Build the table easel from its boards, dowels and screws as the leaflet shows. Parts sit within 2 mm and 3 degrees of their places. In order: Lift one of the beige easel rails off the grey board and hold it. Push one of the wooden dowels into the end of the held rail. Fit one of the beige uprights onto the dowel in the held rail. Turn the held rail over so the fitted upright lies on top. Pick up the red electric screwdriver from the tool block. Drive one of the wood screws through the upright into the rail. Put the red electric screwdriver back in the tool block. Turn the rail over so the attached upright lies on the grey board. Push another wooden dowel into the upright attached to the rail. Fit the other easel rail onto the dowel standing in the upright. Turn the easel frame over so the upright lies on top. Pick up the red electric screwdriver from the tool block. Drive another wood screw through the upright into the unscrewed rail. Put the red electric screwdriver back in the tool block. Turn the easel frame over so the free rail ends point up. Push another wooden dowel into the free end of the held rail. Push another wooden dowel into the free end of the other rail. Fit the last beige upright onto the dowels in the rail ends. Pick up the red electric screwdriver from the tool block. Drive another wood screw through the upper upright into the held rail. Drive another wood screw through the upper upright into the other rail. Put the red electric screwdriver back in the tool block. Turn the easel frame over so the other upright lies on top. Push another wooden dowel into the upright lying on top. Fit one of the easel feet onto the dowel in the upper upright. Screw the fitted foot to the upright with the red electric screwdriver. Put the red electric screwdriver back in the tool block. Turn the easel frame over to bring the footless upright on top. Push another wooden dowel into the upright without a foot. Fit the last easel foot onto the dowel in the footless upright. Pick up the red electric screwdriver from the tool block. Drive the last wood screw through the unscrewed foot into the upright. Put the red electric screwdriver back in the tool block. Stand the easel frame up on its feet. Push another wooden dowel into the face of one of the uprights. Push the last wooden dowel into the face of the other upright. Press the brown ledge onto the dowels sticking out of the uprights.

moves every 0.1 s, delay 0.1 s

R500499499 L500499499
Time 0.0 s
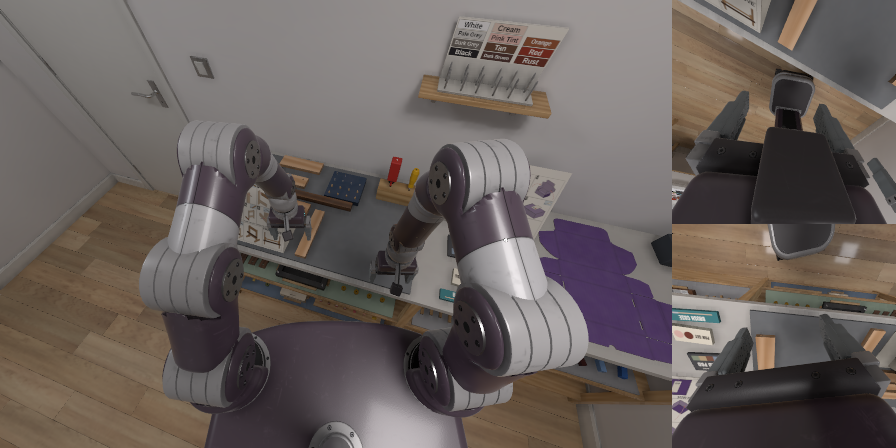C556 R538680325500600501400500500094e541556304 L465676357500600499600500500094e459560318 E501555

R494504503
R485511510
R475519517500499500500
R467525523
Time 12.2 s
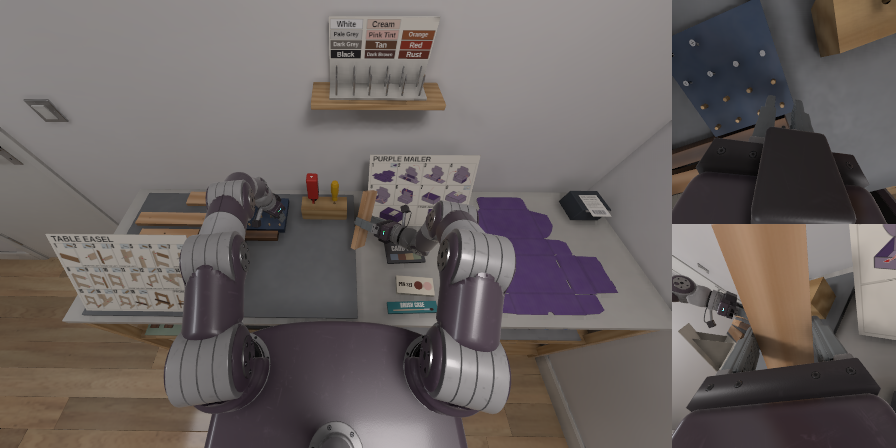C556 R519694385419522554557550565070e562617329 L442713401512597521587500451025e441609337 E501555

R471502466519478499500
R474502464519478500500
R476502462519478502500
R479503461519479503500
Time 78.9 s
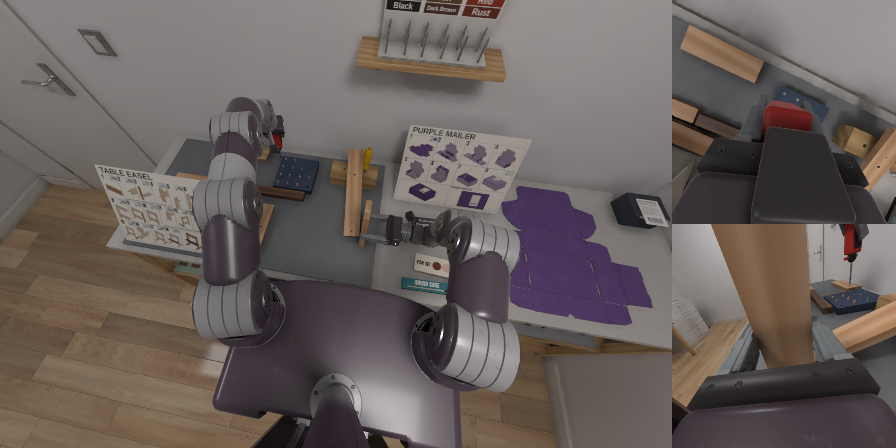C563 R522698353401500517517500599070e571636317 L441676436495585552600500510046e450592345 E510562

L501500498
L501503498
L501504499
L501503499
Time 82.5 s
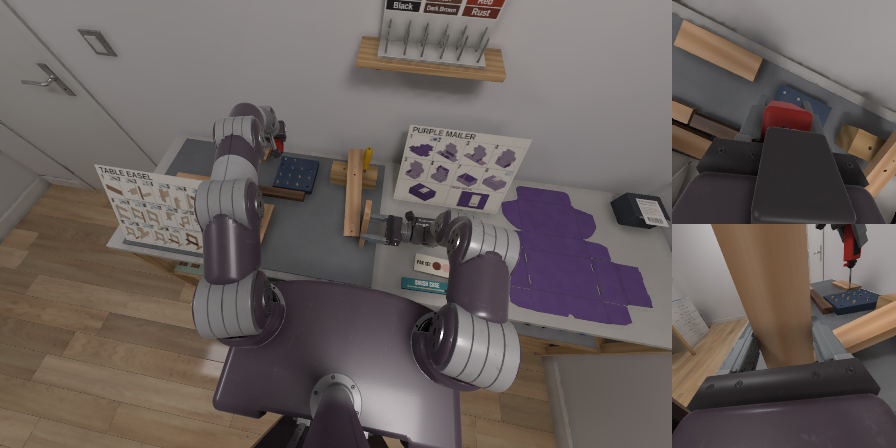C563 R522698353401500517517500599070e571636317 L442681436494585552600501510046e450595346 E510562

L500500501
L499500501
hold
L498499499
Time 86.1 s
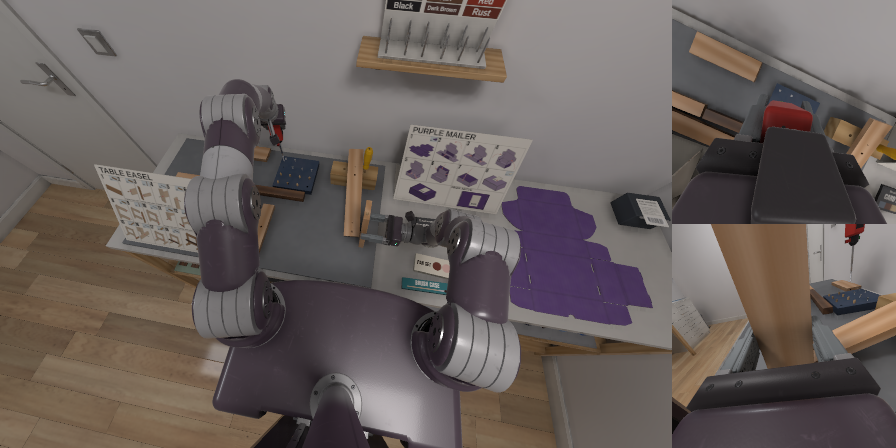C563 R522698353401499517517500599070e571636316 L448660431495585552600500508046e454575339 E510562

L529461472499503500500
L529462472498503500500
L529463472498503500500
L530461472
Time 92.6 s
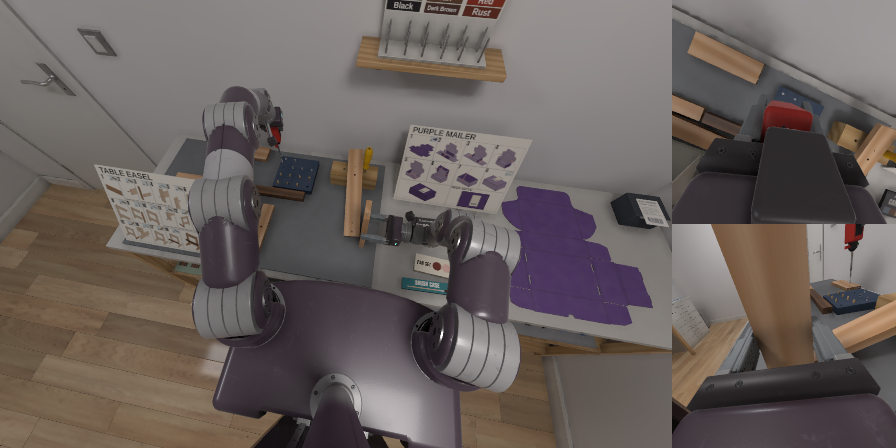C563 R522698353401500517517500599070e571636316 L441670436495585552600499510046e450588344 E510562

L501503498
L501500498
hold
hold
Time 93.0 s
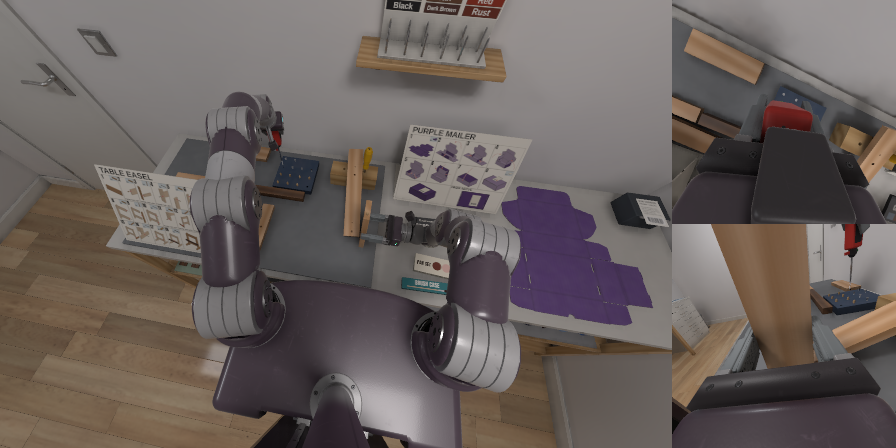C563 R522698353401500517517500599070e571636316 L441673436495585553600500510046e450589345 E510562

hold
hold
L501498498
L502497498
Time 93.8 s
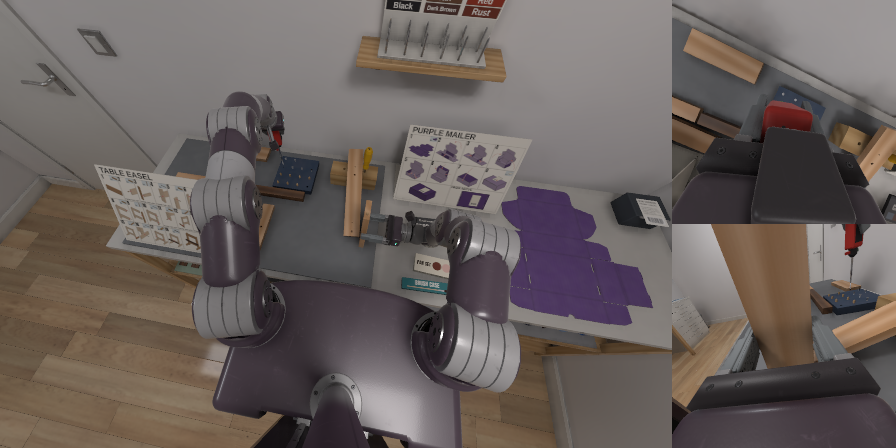C563 R522698353401500517517500599070e571636316 L442672436495585553600500510046e450589345 E510562

hold
hold
hold
hold
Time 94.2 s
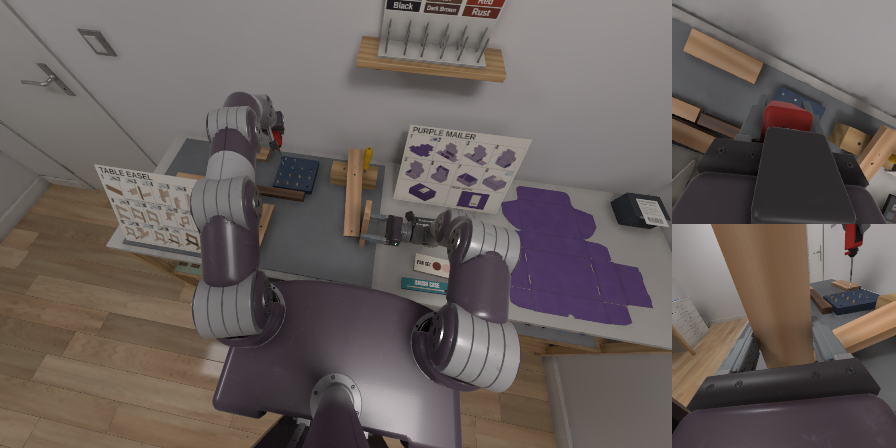C563 R522698353401500517517500599070e571636316 L442672436495585553600500510046e450589345 E510562

L500499498
L499501497
L499503497
L499503497
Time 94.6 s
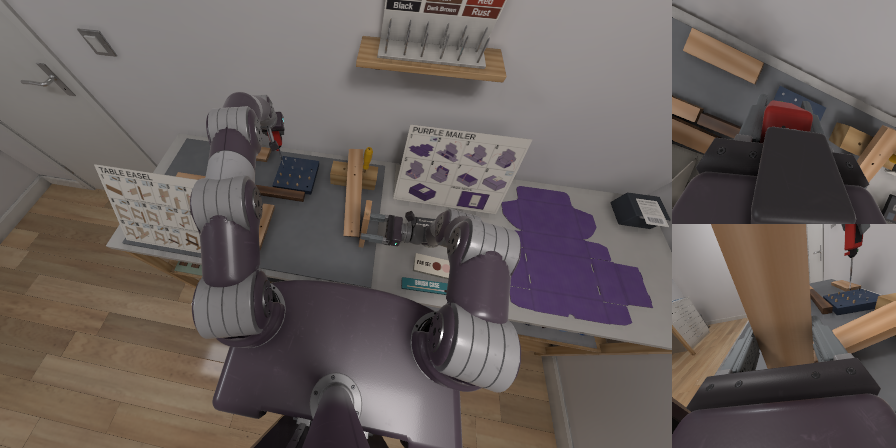C563 R522698353401500517517500599070e571636316 L442673436495585553600500510046e450589345 E510562

L500502498
L501502498
L501502498
L500502498
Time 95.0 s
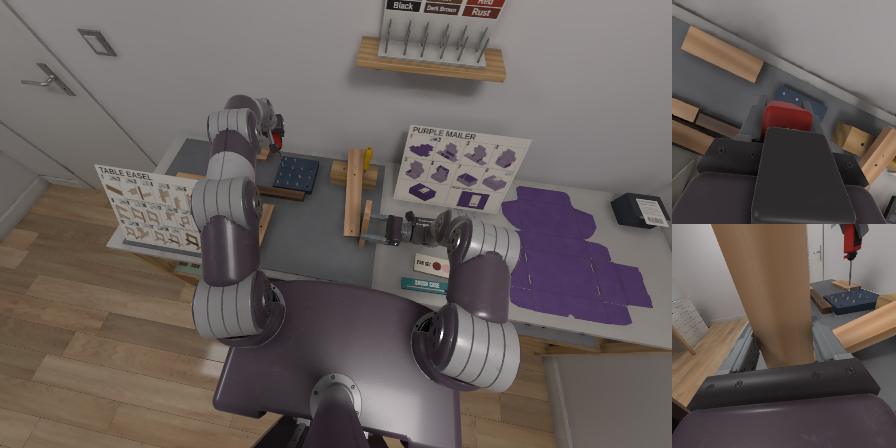C563 R522698353401500517517500599070e571636316 L442676436495585552600500510046e450591345 E510562

L500502499
L500502499
L500502499
L500502498
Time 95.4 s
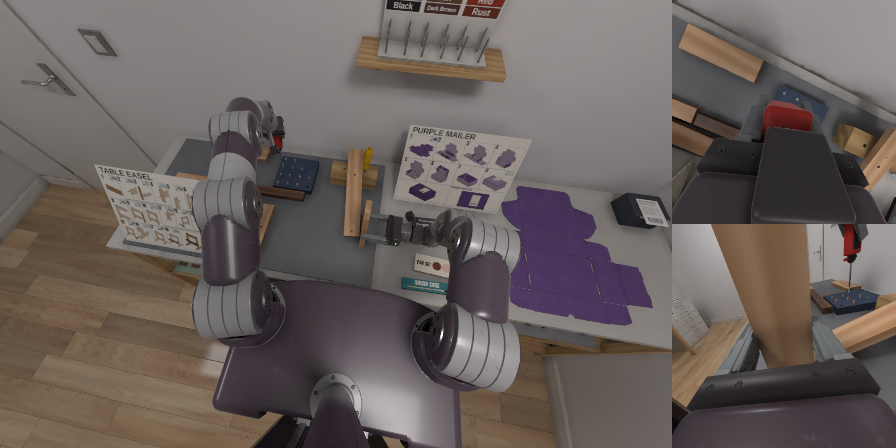C563 R522698353401500517517500599070e571636316 L441677436495585553600500510046e450592345 E510562

L500502498
L500502499
L500502499
L500502499
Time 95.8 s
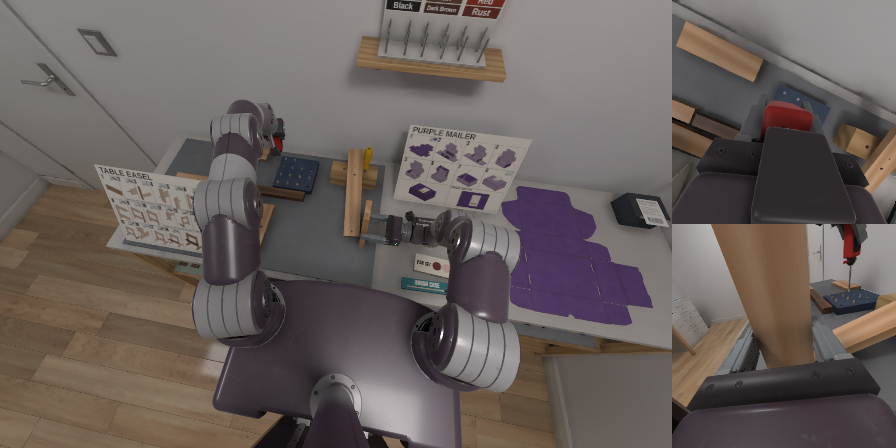C563 R522698353401500517517500599070e571636316 L441679436495585552600500510046e450594346 E510562

L500501498
L500500498
hold
L500499498
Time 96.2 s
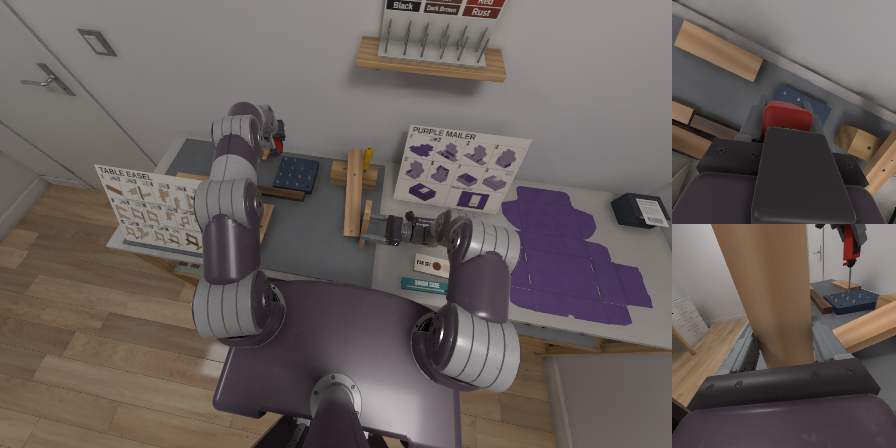C563 R522698353401500517517500599070e571636316 L441681436495585553600500510046e450595346 E510562

L500500499
hold
L500500498
R500499499500500500500 L500498498
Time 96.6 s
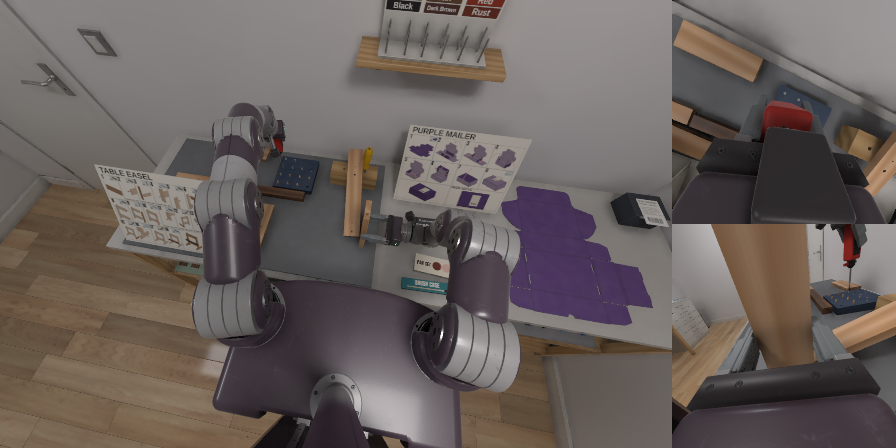C563 R522698353401500517517499599070e571636316 L441681436495585553600500510046e450595346 E510562

hold
hold
hold
hold
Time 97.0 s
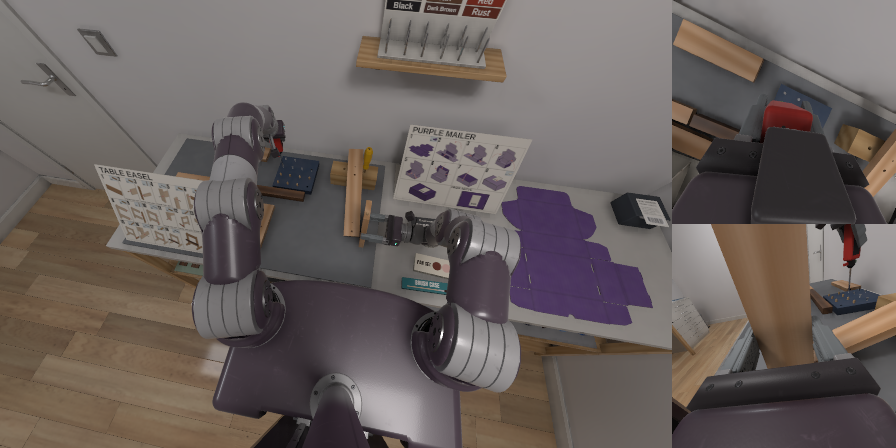C563 R522698353401500517517500599070e571636316 L441681436495585553600500510046e450595346 E510562

hold
hold
L501498498
hold
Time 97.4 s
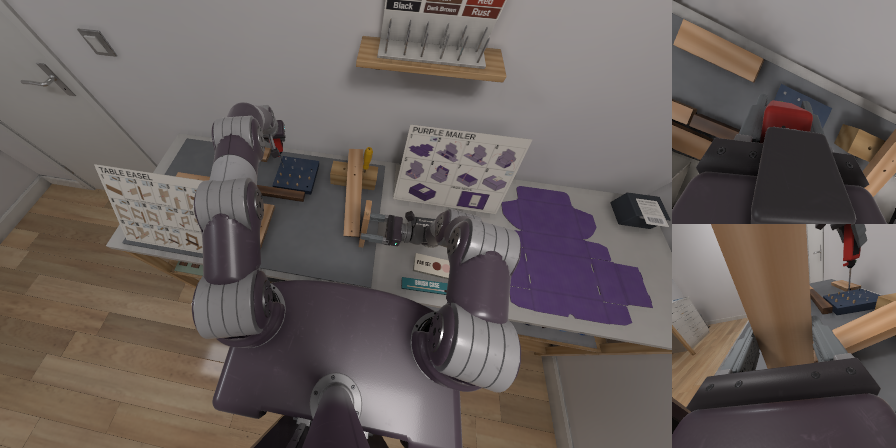C563 R522698353401500517517500599070e571636316 L441681436495585553600500510046e450595346 E510562

hold
hold
L500497498
L501496498
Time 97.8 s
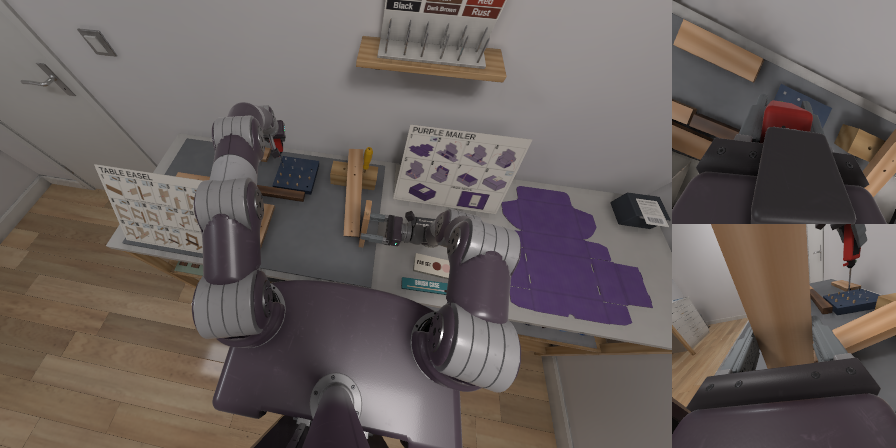C563 R522698353401500517517500599070e571636316 L441681436495585553600500510046e450595346 E510562

L502496498
L502496498500500501500
L503496498
L503496498
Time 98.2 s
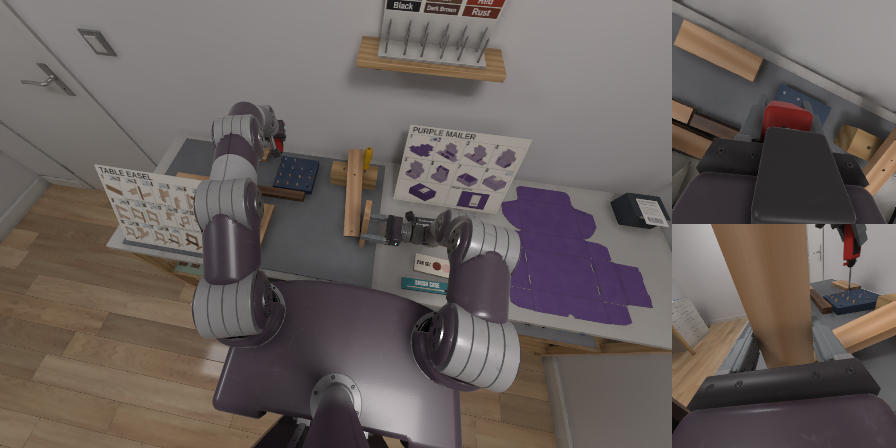C563 R522698353401500517517500599070e571636316 L442680436494585553600501510046e451594346 E510562

L503496498
L504495498500500499500
L505495497
L505496497
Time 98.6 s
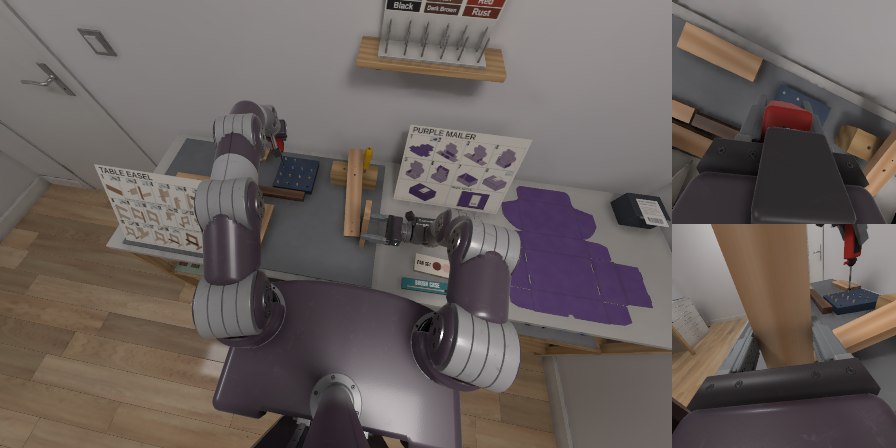C563 R522698353401500517517500599070e571636316 L443679436493585553599502510046e452593345 E510562

L506496497
L504493498
L503491498
L502490498
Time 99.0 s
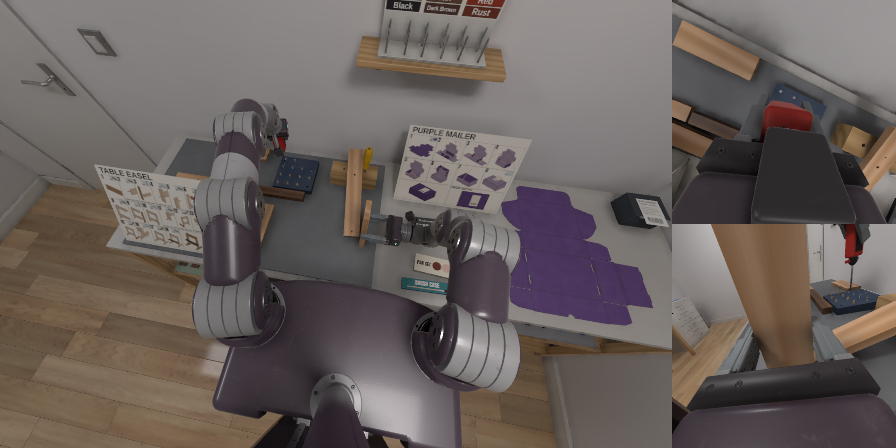C563 R522698353401500517517500599070e571636316 L445678435495585553600500510046e452591345 E510562

L501492498
L501495498
hold
hold
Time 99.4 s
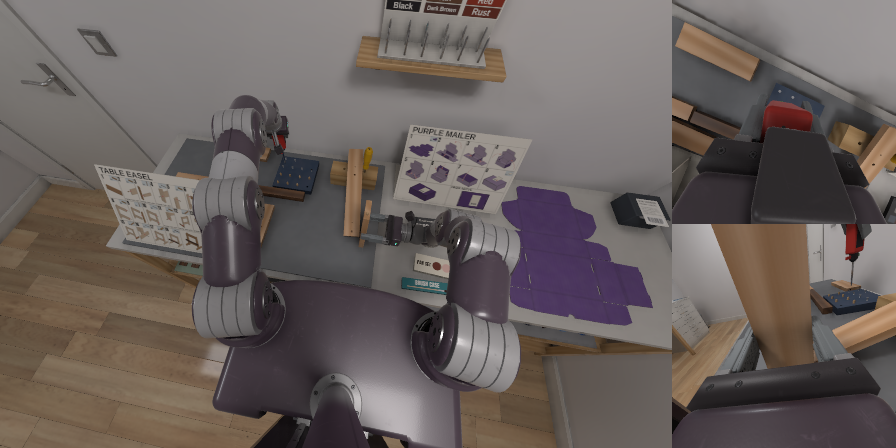C563 R522698353401500517517500599070e571636316 L445676435495585553600500510046e452590345 E510562

hold
hold
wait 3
L500486498
L503474498
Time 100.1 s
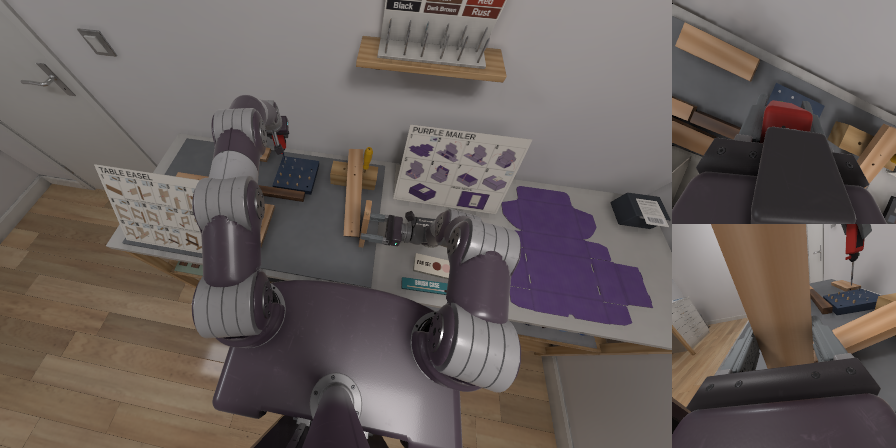C563 R522698353401500517517500599070e571636316 L445675435495585552600500510046e452588344 E510562

L517472496500501500500
L534478493499503500500
L543485492499504500500
L547488492499504500500
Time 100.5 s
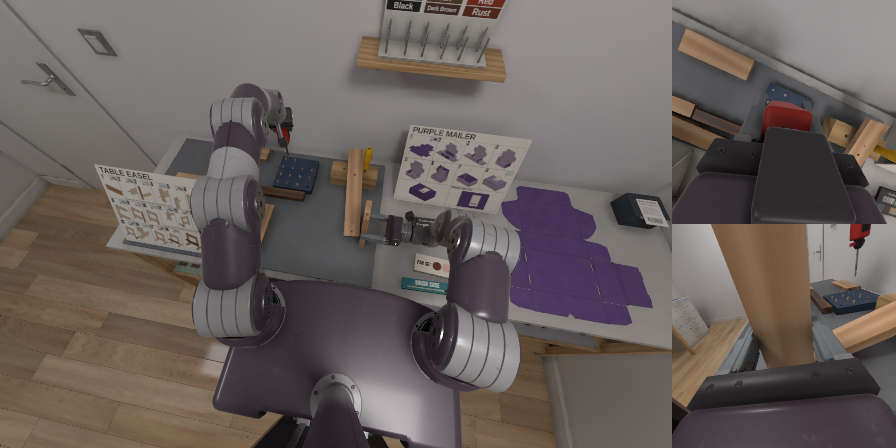C563 R522698353401500517517499599070e571636316 L455665434496585552600500507046e459580342 E510562

L547490492499504500500
L547489492498505500500
L546490492498505500500
L548489493499504499500
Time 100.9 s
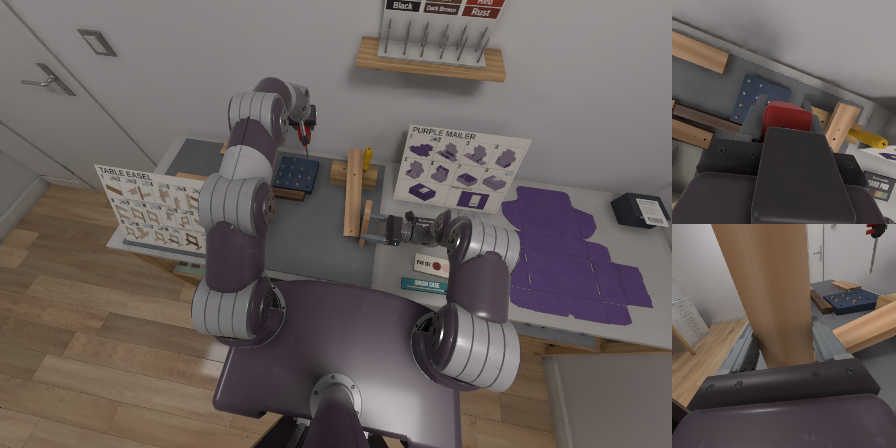C563 R522698353401500517517499599070e571636316 L476661431499586550600501500046e469578340 E510562

L547490492499504499500
L547490492499505500500
L546490492499505500500
L544492492499504500500
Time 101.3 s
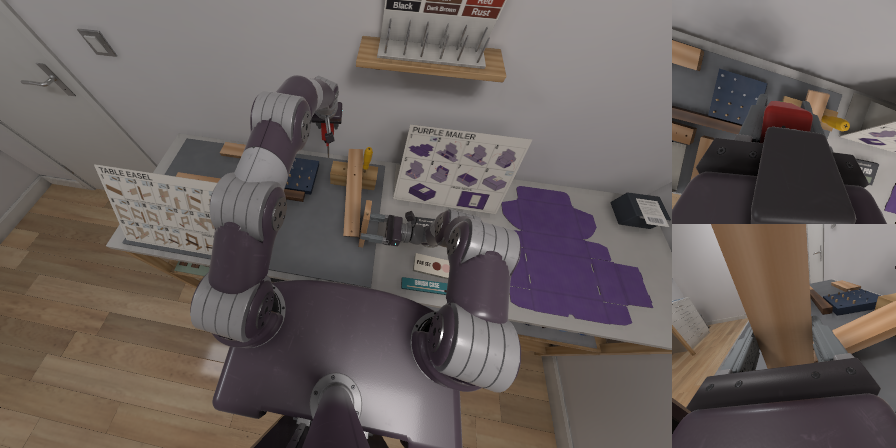C563 R521698353401499517517499599070e571636316 L497658428502587549600501494046e479578338 E510562

L528505495
L511518497500501499500
L502522498
L499516499
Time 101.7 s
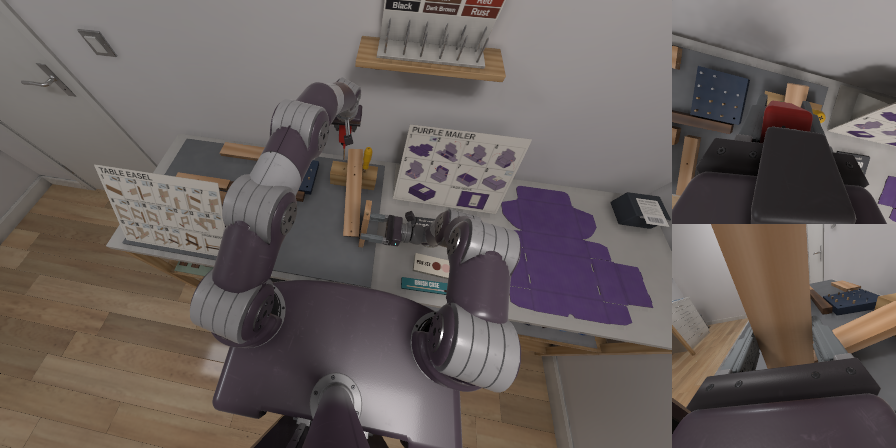C563 R521698353401500517517500599070e571636316 L508663427504588547600500491046e483584339 E510562

L498509498
L499503498
hold
hold
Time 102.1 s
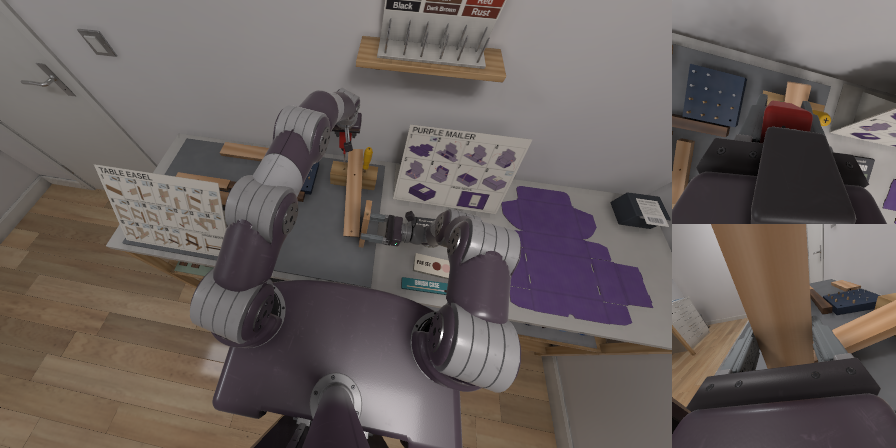C563 R522698353401500517517499599070e571636316 L508667427504588548600500491046e483585340 E510562

hold
hold
hold
L498498498
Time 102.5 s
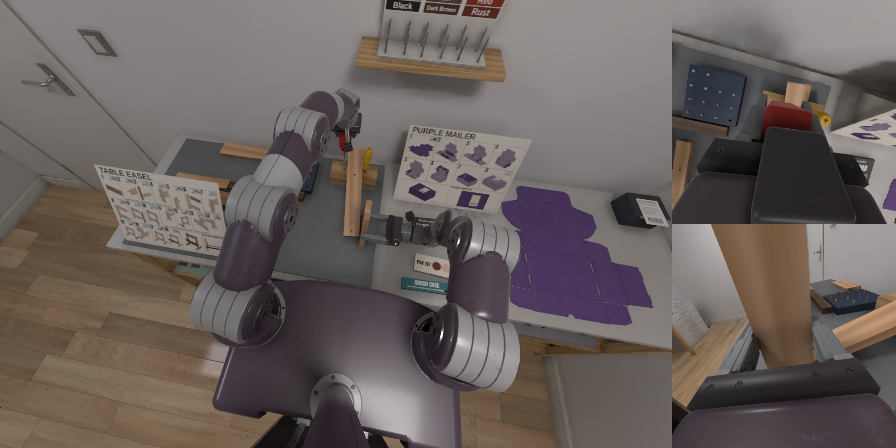C563 R522698353401500517517500599070e571636316 L508667427504588548600500491046e483585340 E510562

hold
hold
hold
hold
hold
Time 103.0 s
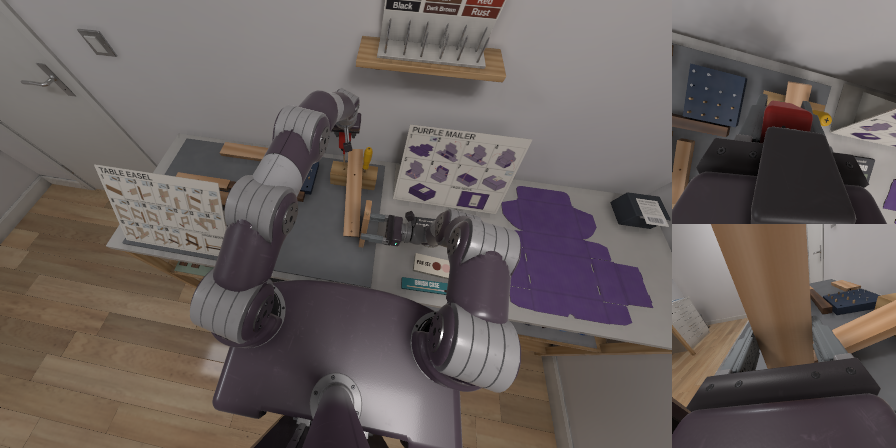C563 R522698353401500517517500599070e571636316 L507667427504588548600500491046e483585340 E510562

hold
hold
hold
hold
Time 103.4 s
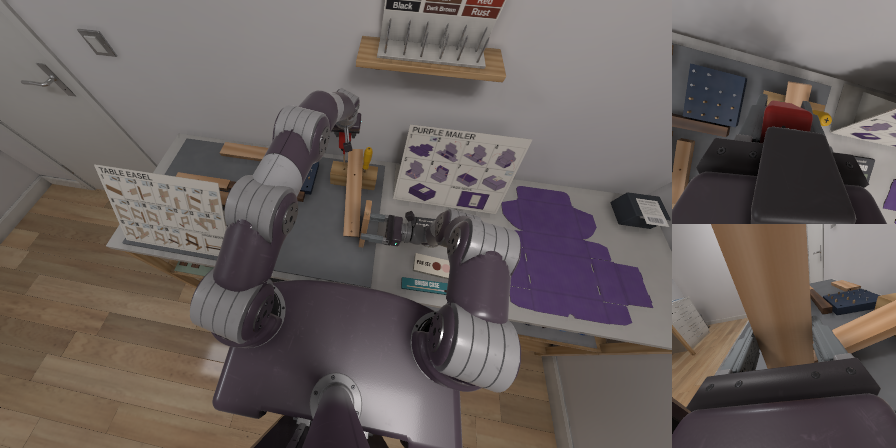C563 R522698353401500517517500599070e571636316 L507667427504588548600500491046e483585340 E510562

L499501499
L499505499
L499508498
L500509498
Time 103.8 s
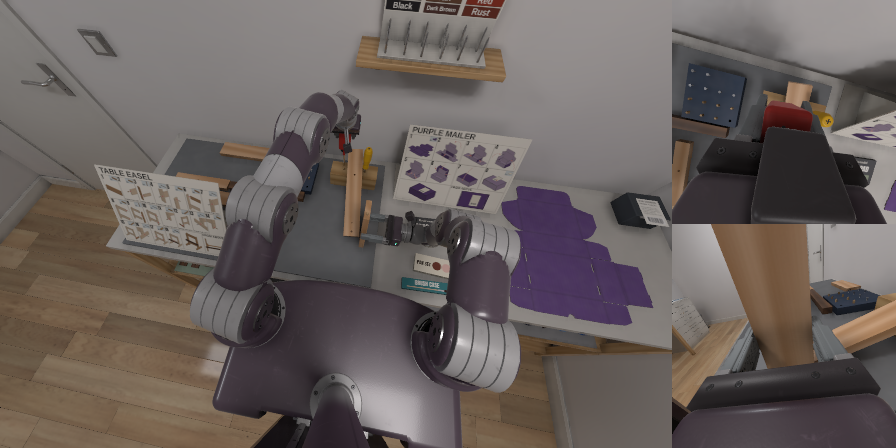C563 R522698353401500517517500599070e571636316 L507669427504588548600500491046e483587340 E510562

L500508498
L500507499
L499510499
L499515498
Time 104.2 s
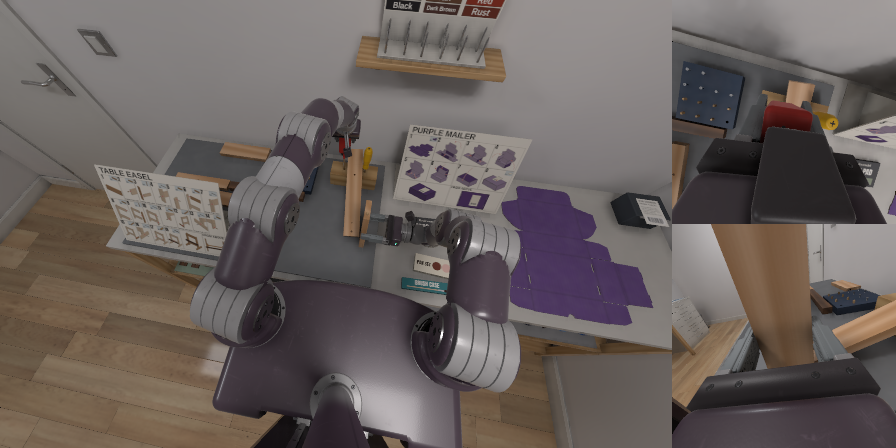C563 R522698353401500517517500599070e571636316 L507673427504588548600500491046e483589341 E510562

L499521498
L499525499
L499522498
L499515498
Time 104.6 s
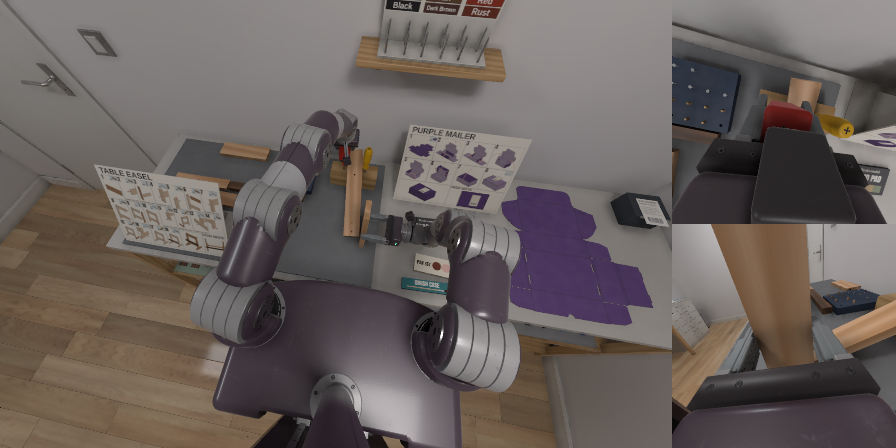C563 R522698353401500517517500599070e571636316 L507685427505588547600500491046e484599342 E510562

L499507498
L499503498
L499499499500501501500
hold
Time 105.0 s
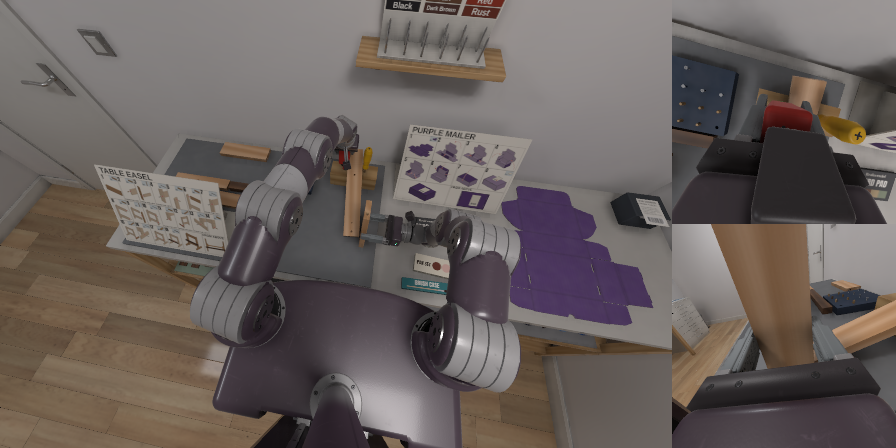C563 R521698353401500517517500599070e571636316 L507688427505588548600500490046e484601342 E510562

hold
hold
R504494498 L499499498501500501526
R508489497499500500500 L499497497
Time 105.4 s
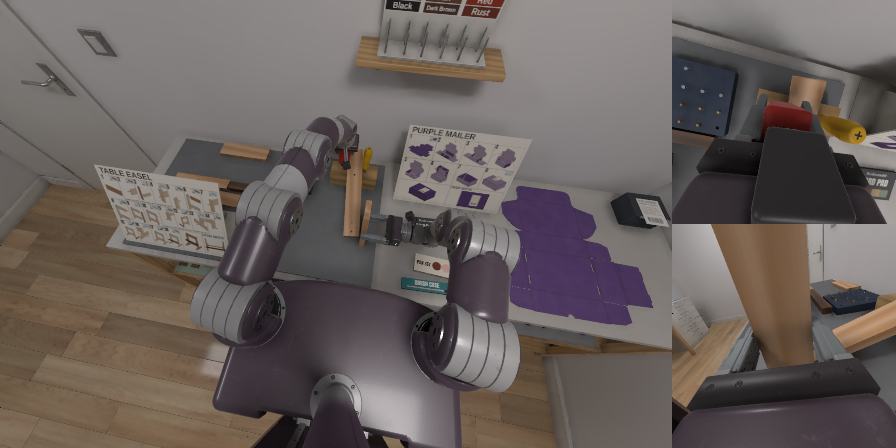C563 R522698353401500517517500599070e571635316 L507688427505588548599500490061e484601342 E510562

R511488496491500502500 L498489492
R512489494482500504500 L498478487500500500500
R509491491476500505500 L498469481
R504492489472500505500 L498464477
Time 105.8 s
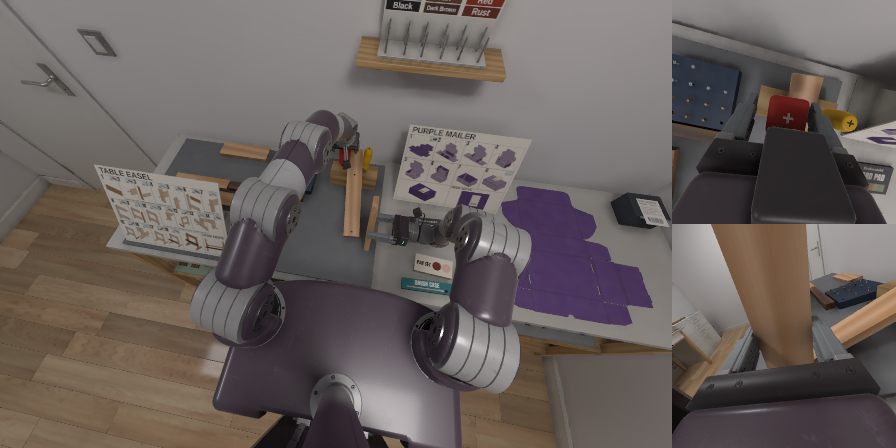C563 R527694351401500517517519597070e575631316 L507681423504587548599501490072e484594341 E510562

R503492486470500505500 L501469470499499500500
R504491484471499506500 L505482464498499500504
R506490482471500506500 L510499461497499500500
R506490480470500505500 L512516462497499500500
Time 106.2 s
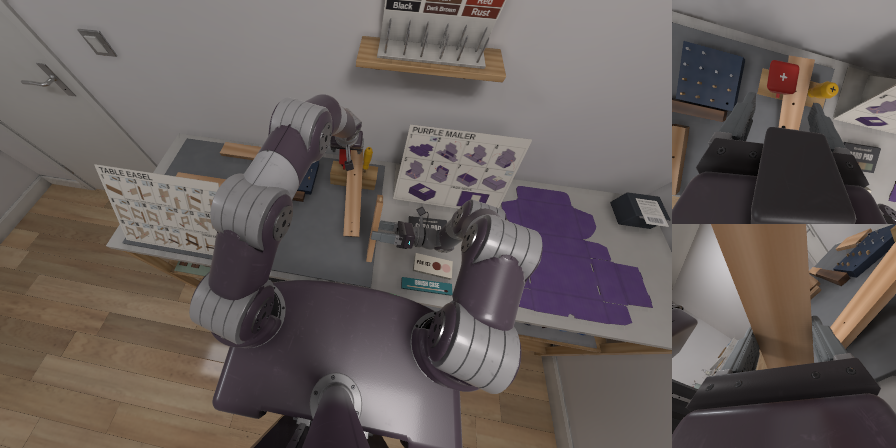C563 R530690344402500517513566574070e579625316 L509671409504588547600500491076e485576332 E510562

R506489480471500505500 L511529467497499500500
R506489480471499506500 L509536472497499500504
R505489480471499506500 L507539477497499500500
R505489481471500506500 L506539479497499500500
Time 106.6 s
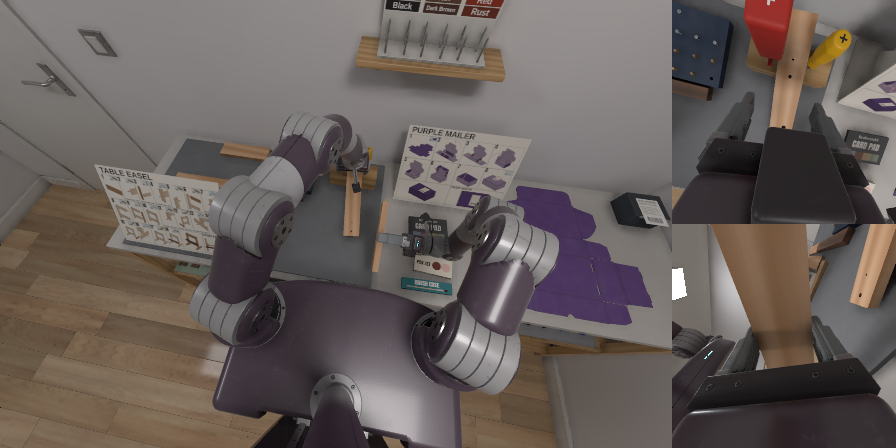C563 R532686336402500517507593536070e584619315 L514687396503590543600500493080e489583329 E510562

R504491482471500506500 L504532483498499499500
R504492485471499506500 L503523487
R503493488470499505500 L501514492499500500500
R502495491471500505500 L500506496
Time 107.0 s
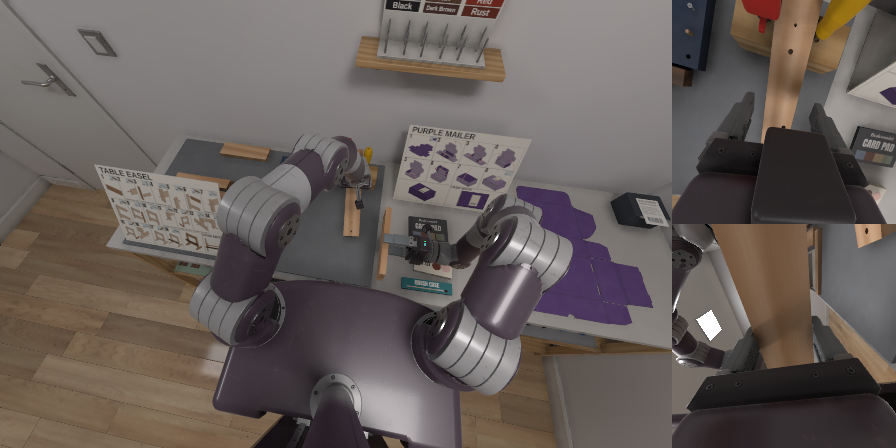C563 R535683329401500517499600491070e589615313 L516698391503591541600500494080e491591329 E510562

R500497495471500506500 L499501498
R499498497471500506500
R499499498471500505500
R499499499471500505500 L499499499
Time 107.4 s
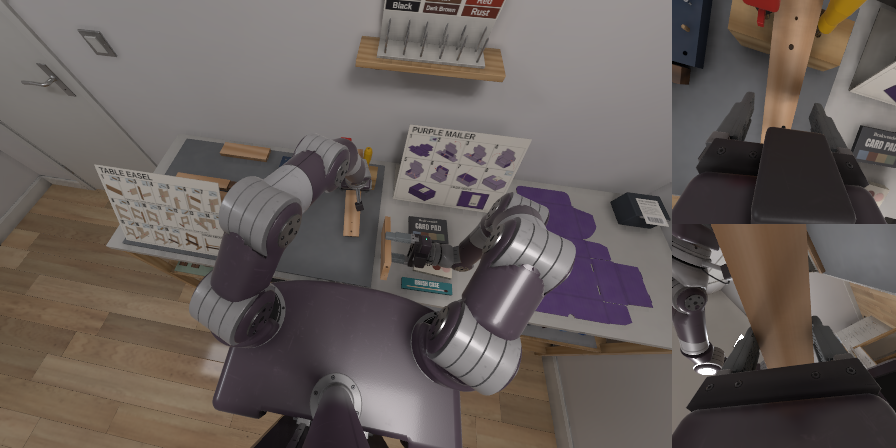C563 R535682328402500517491585448070e590614313 L516699391503591541600500494080e492591329 E510562

R499499499471500505500
R499499499471500505500
R499499499471500506500
R499499499471500506500
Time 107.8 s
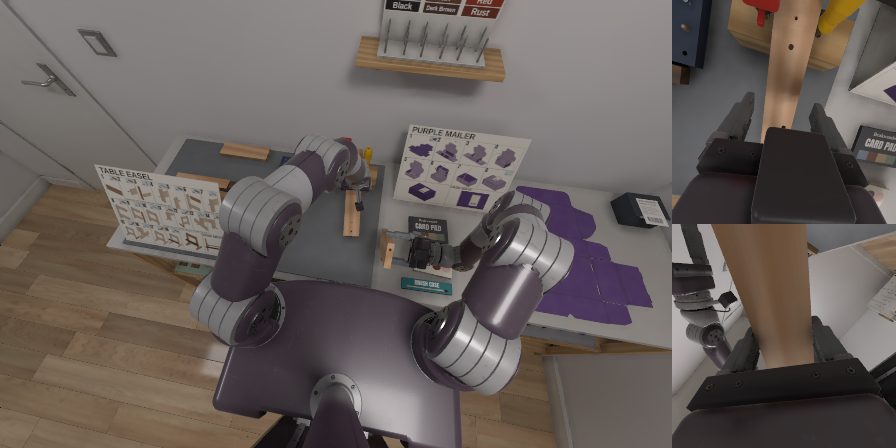C563 R535683328402500517485552416070e591614314 L516699391503591541600500494080e492591329 E510562

R498499499471500505500
R499499499472500505500
R499498499476500505500
R499498499482500503500
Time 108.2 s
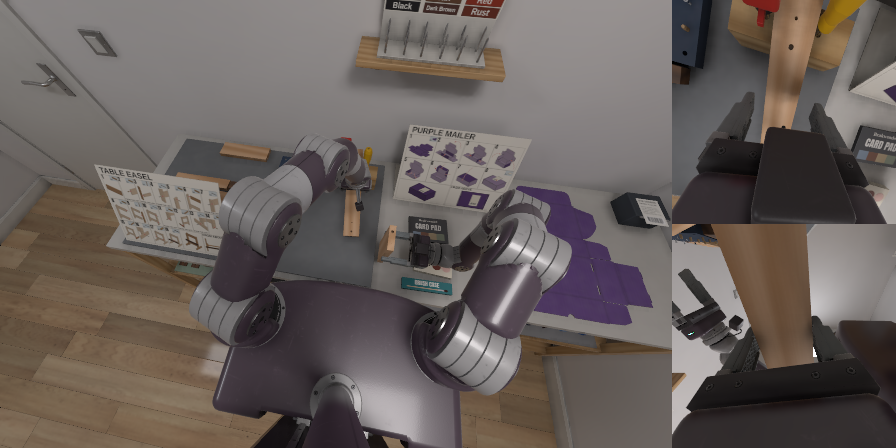C563 R535683328401500517483511402070e591614315 L516699391503591541600500494080e492591329 E510562

R499499499490500502500
R499499499495500501500
hold
hold
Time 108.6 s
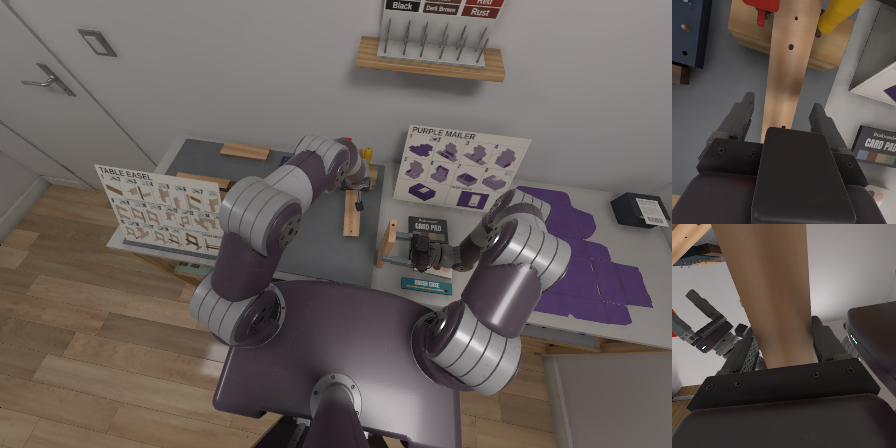C563 R535683328401501517483500401070e591614315 L516699391503591541600500494080e492591329 E510562

hold
hold
hold
R497499499
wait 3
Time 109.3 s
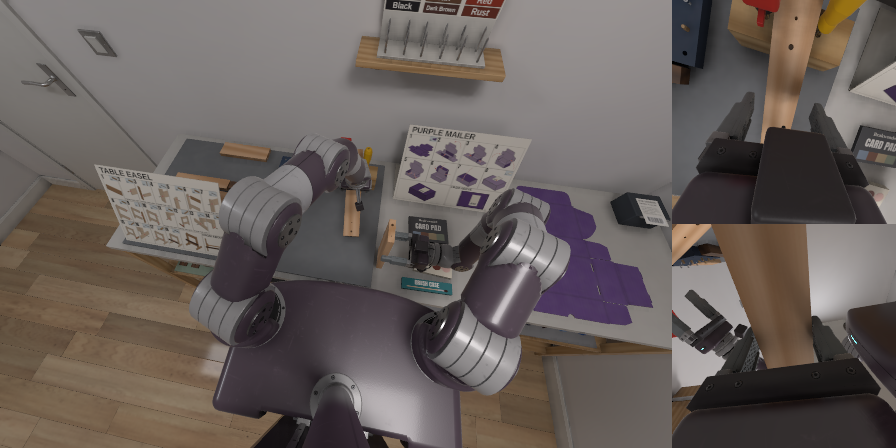C563 R535683328401501517483500401070e591614315 L516699391503591541600500494080e492591329 E510562

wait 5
L499506502500500499500
L499513506
L498518508
L499520509500500499500
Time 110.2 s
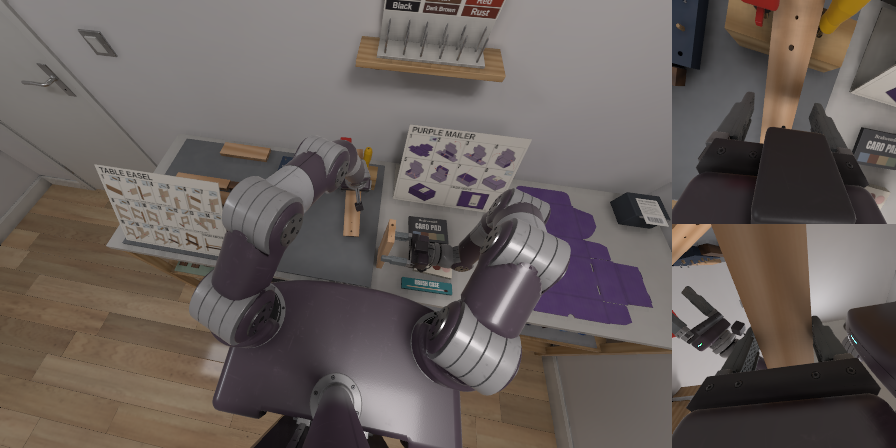C563 R535683328401501517483501401070e591614315 L516703393503591541600499494080e492597331 E510562

L499519508
L499516506
L500512504
L500508503
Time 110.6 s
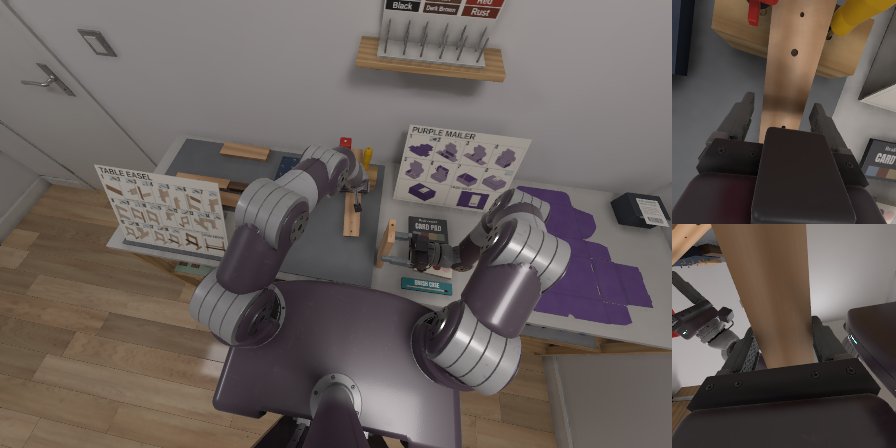C563 R535683327401501517483500401070e591614315 L516711396504592540600499494080e492605334 E510562

L499504502
L499502500
hold
L499499499
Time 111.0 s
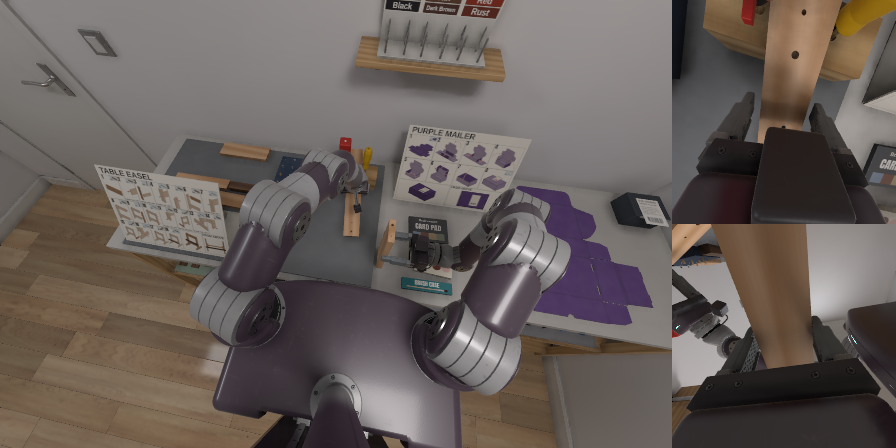C563 R535683327401501517483500401070e591614315 L516713397504591540600498494080e492607334 E510562

L499499499500500500460
L499499499500500500460
L499499499500500500460
L499499499500500500490
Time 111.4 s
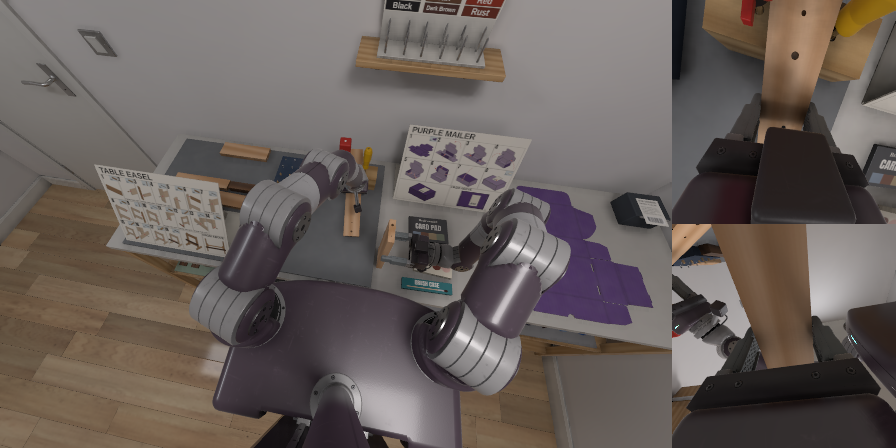C563 R535683328401501517483501401070e591614315 L516713397504591540600498494060e492607334 E510562

L499499499500500500490
L499499499500500500490
hold
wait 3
L498497499498500500500
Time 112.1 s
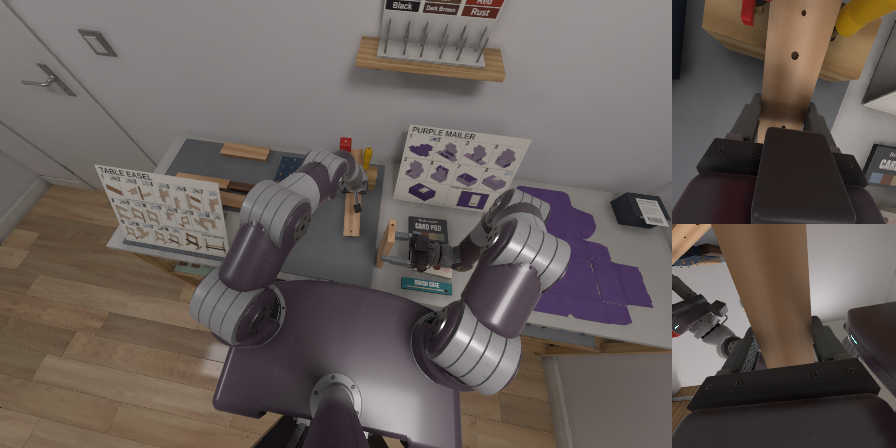C563 R535683328401501517483501401070e591614315 L516713397504591540600498494060e492607334 E510562

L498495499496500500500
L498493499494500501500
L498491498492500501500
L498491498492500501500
